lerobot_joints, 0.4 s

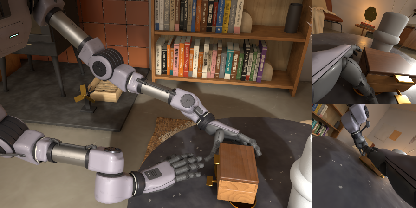R joints 24 -11 69 53 -49 -70, 638 2 384, 38 44 -81, 53 62 58, 29, tips 55 104 74, 30 143 97, 5 153 102, -20 145 97, -44 122 85. L joints 48 -3 33 40 -23 15, 783 134 420, 39 -70 -60, -90 -43 -8, 96, tips 15 33 110, 28 -125 111, 5 -126 112, -18 -126 108, -43 -118 90. Torso joints 22. Base. Camera 839 -622 1048, -33 80 -51, 92 38 0
{"right_j1.pos": 24.2, "right_j2.pos": -11.1, "right_j3.pos": 69.1, "right_j4.pos": 53.5, "right_j5.pos": -49.3, "right_j6.pos": -69.5, "right_grip.pos": 31, "right_thumb_x.pos": 55.3, "right_thumb_y.pos": 103.9, "right_thumb_z.pos": 74.4, "right_index_x.pos": 30.3, "right_index_y.pos": 143.1, "right_index_z.pos": 96.8, "right_middle_x.pos": 5.0, "right_middle_y.pos": 153.3, "right_middle_z.pos": 102.2, "right_ring_x.pos": -20.1, "right_ring_y.pos": 144.8, "right_ring_z.pos": 97.4, "right_little_x.pos": -44.2, "right_little_y.pos": 121.7, "right_little_z.pos": 85.4, "left_j1.pos": 48.2, "left_j2.pos": -3.3, "left_j3.pos": 32.6, "left_j4.pos": 39.9, "left_j5.pos": -22.9, "left_j6.pos": 14.8, "left_grip.pos": 100, "left_thumb_x.pos": 14.8, "left_thumb_y.pos": 32.8, "left_thumb_z.pos": 110.4, "left_index_x.pos": 28.2, "left_index_y.pos": -125.5, "left_index_z.pos": 110.6, "left_middle_x.pos": 5.0, "left_middle_y.pos": -125.9, "left_middle_z.pos": 111.9, "left_ring_x.pos": -18.2, "left_ring_y.pos": -125.7, "left_ring_z.pos": 108.1, "left_little_x.pos": -43.4, "left_little_y.pos": -118.3, "left_little_z.pos": 90.1, "t1.pos": 21.5, "forward.pos": 0.0, "left.pos": 0.0, "turn_left.pos": 0.0}

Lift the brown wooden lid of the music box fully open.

{"right_j1.pos": 26.7, "right_j2.pos": -11.4, "right_j3.pos": 64.0, "right_j4.pos": 55.2, "right_j5.pos": -47.4, "right_j6.pos": -71.6, "right_grip.pos": 31, "right_thumb_x.pos": 55.4, "right_thumb_y.pos": 103.8, "right_thumb_z.pos": 74.4, "right_index_x.pos": 30.6, "right_index_y.pos": 143.1, "right_index_z.pos": 96.7, "right_middle_x.pos": 5.0, "right_middle_y.pos": 153.4, "right_middle_z.pos": 102.1, "right_ring_x.pos": -20.4, "right_ring_y.pos": 144.8, "right_ring_z.pos": 97.8, "right_little_x.pos": -44.7, "right_little_y.pos": 121.6, "right_little_z.pos": 85.4, "left_j1.pos": 48.2, "left_j2.pos": -3.5, "left_j3.pos": 32.7, "left_j4.pos": 38.9, "left_j5.pos": -22.6, "left_j6.pos": 15.1, "left_grip.pos": 100, "left_thumb_x.pos": 14.9, "left_thumb_y.pos": 18.9, "left_thumb_z.pos": 119.2, "left_index_x.pos": 26.9, "left_index_y.pos": -112.2, "left_index_z.pos": 121.1, "left_middle_x.pos": 5.0, "left_middle_y.pos": -112.6, "left_middle_z.pos": 122.4, "left_ring_x.pos": -16.9, "left_ring_y.pos": -112.8, "left_ring_z.pos": 118.0, "left_little_x.pos": -40.4, "left_little_y.pos": -105.2, "left_little_z.pos": 101.2, "t1.pos": 21.5, "forward.pos": -0.1, "left.pos": -0.1, "turn_left.pos": 0.0}
